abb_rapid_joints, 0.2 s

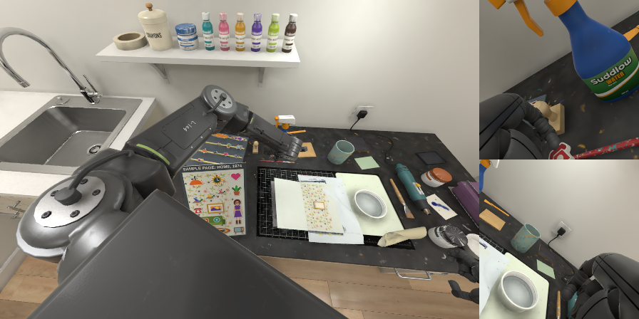R joints -50 52 42 130 70 -40 -9, 377 -380 234, 28 9 -95, 91 28 30, 22, tips 14 15 90, 14 63 92, 6 37 62, -8 34 55, -18 33 50. L joints 82 16 -122 76 55 -75 130, 576 140 93, 1 0 -100, -62 -79 0, 7, tips 15 -25 90, 15 -51 91, 5 -38 53, -9 -36 47, -18 -35 43. Torso joints 795. Base. Head 31 54. Camera 116 36 695, 49 30 -81, 52 -85 0
T_ROB_R: MoveAbsJ [-50.3,51.5,42.0,130.3,70.4,-40.4,-9.4], vmax, fine, tool0;
T_ROB_R: g_MoveTo 22.1;
T_ROB_R: Set_thumb [13.7,15.4,90.3];
T_ROB_R: Set_index [13.6,63.5,91.7];
T_ROB_R: Set_middle [5.6,36.6,61.9];
T_ROB_R: Set_ring [-8.3,33.8,55.3];
T_ROB_R: Set_little [-17.9,32.6,49.8];
T_ROB_L: MoveAbsJ [81.8,16.1,-121.8,76.3,54.9,-75.0,129.8], vmax, fine, tool0;
T_ROB_L: g_MoveTo 6.8;
T_ROB_L: Set_thumb [14.7,-24.9,90.3];
T_ROB_L: Set_index [15.0,-50.8,91.4];
T_ROB_L: Set_middle [5.4,-37.6,52.6];
T_ROB_L: Set_ring [-8.8,-35.6,47.3];
T_ROB_L: Set_little [-18.3,-34.7,42.7];
Set_torso [795.1];
Set_base [0.0,0.0,0.0];
Set_head [31.5,54.4];

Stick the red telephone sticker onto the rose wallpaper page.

T_ROB_R: MoveAbsJ [-50.2,51.6,41.9,130.4,70.2,-40.4,-9.1], vmax, fine, tool0;
T_ROB_R: g_MoveTo 22.5;
T_ROB_R: Set_thumb [13.7,15.2,90.3];
T_ROB_R: Set_index [13.7,63.1,91.8];
T_ROB_R: Set_middle [5.6,36.6,62.0];
T_ROB_R: Set_ring [-8.3,33.9,55.2];
T_ROB_R: Set_little [-17.8,32.6,49.8];
T_ROB_L: MoveAbsJ [81.8,16.2,-121.8,76.2,54.9,-74.9,129.7], vmax, fine, tool0;
T_ROB_L: g_MoveTo 0.0;
T_ROB_L: Set_thumb [13.8,-30.8,87.3];
T_ROB_L: Set_index [16.0,-44.0,88.0];
T_ROB_L: Set_middle [5.4,-37.7,52.5];
T_ROB_L: Set_ring [-8.9,-35.7,47.2];
T_ROB_L: Set_little [-17.7,-34.0,43.3];
Set_base [-29.2,0.7,-6.3];
Set_head [31.4,54.4];
